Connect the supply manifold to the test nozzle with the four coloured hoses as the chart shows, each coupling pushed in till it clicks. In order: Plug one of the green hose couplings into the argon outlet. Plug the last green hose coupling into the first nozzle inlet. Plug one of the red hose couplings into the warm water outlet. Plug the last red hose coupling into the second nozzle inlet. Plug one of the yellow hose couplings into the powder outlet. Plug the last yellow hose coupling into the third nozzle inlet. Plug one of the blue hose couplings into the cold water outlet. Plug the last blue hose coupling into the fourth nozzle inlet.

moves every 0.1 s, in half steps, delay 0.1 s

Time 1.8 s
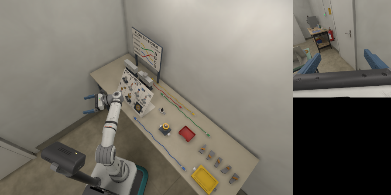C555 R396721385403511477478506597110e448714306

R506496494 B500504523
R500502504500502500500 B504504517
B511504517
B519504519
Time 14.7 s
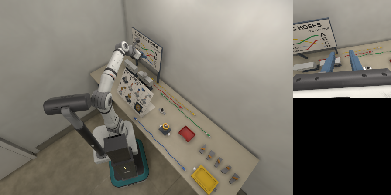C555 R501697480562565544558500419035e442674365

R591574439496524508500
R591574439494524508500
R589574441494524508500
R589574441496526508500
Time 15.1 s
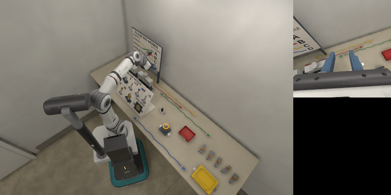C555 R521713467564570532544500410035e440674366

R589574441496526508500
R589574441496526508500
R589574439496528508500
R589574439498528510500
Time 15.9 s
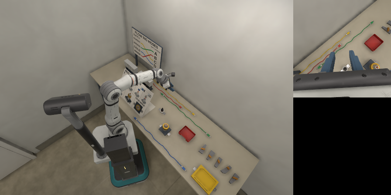C555 R559746440560580503505500400035e454674382

R589574443500528510500
R589574443500528508500
R589574443502528508500
R587574443502528510500
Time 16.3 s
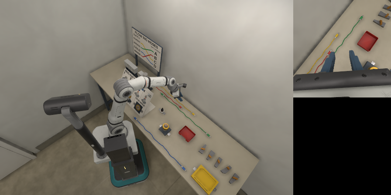C555 R578762427553584492484500401035e471679389

R587574443502528510500
R589574443502526508500
R587574443502526508500
R587574443504526508500
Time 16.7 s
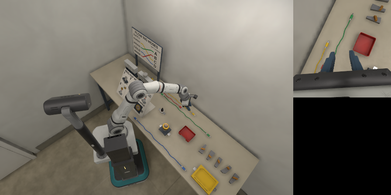C555 R597779414544588483464500407035e492688393

R587574445504524506500
R589574445504524506500
R587574445504524506500
R587576445504522506500
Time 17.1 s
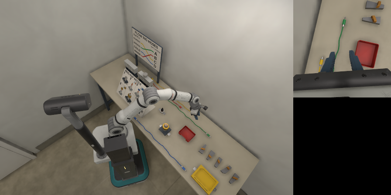C555 R616795401534592479447500415035e513703392

R587576447506522506500
R582576451506520504500
R574576455504518504500
R562568461502516504500
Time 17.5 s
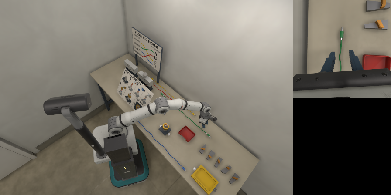C555 R634812389526594477434500425035e531727388

R552558469502512502500
R538544478502508500500
R526530486502506500500
R514514492
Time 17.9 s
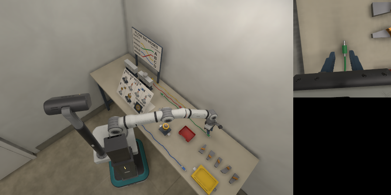C555 R645825382521595477427500432035e542754385

hold
hold
hold
R494516498
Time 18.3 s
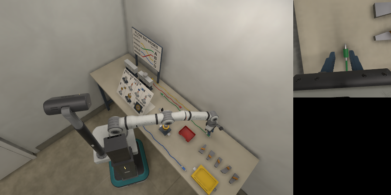C555 R647826381521595477426500433035e543761385

R488528494
R488532492
R494530496
R496528498
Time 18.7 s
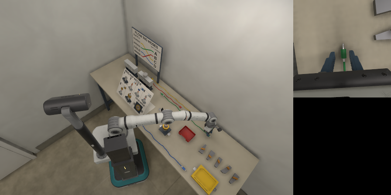C555 R645831380521595477426500433035e542757384

R498522500
R500512500
hold
hold
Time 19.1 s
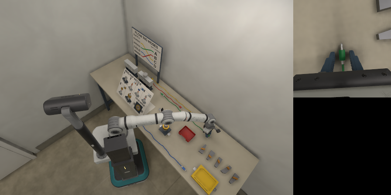C555 R645836379521595477426500433035e543758384

R500502502500502500464
hold
hold
hold
R502502502
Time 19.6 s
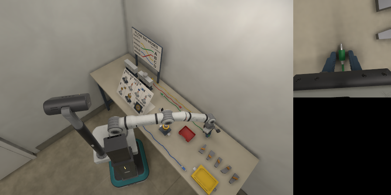C555 R645836379520595477425500434026e543758384

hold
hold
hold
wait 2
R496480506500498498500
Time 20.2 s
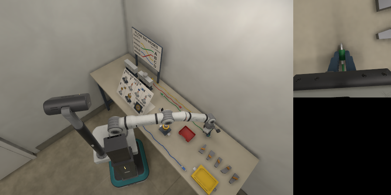C555 R645836379520595477425500434014e543758384

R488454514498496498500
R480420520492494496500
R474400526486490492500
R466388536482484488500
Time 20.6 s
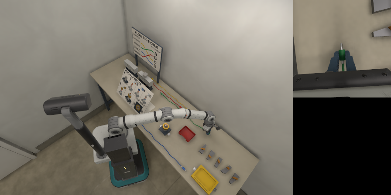C555 R642826382523594475427500431015e540746386

R456388546482480488500
R449394555482476486500
R445402561484474484500
R441406565486472484500
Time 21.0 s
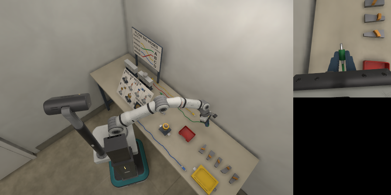C555 R634803392537587467438497421014e526720392

R441406567486468482500
R441406569488466480500
R441406569492468480500
R443404569496468478500
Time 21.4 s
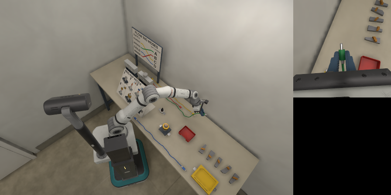C555 R621782407557577470458496409014e507699396

R445402567498468478500
R447398565500470480500
R449396563500474480500
R451394562500480484500
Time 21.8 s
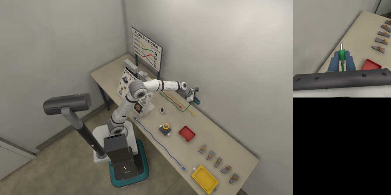C555 R609760422574565484480499402014e487686395

R453392558500484488500
R455390554498486490500
R457388552498486492500
R459386552498488492500
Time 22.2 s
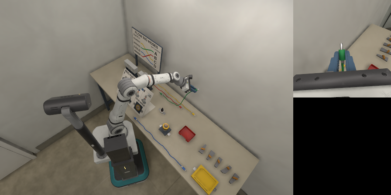C555 R598736435582557494494499400014e473679392

R462384550498488490500
R462384548500486490500
R462384550502486490500
R457386552504486490500
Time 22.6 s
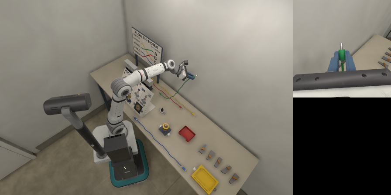C555 R590711446586551502503498400014e464677389

R453394558504484490500
R439420565504476492500
R425454575502470496500
R411498577500472500500
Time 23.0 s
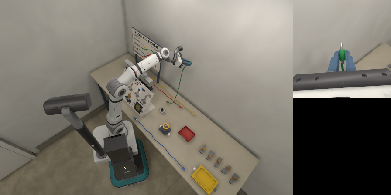C555 R579689459588545515517500401014e459676388

R405534579498476504500
R401548577498480506500
R401550575498484506500
R401552575500484504500
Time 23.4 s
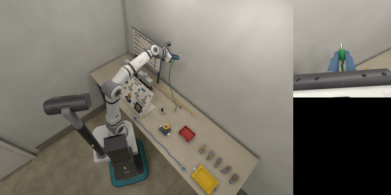C555 R558693476583546530534500406014e452675385

R401552577500484504500
R401550575500484502500
R401550575500484502500
R401550575500484502500
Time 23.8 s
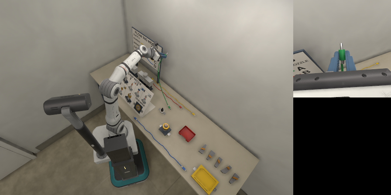C555 R537703493578548539545500411014e450674386

R403552575500484502500
R405556575500484502500
R407558575498484502500
R409566575496484506500
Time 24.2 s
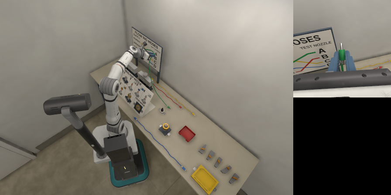C555 R515714509573549548555500417014e448675391

R413572573494486508500
R417576571492488510500
R421580569492490514500
R427588565490492514500
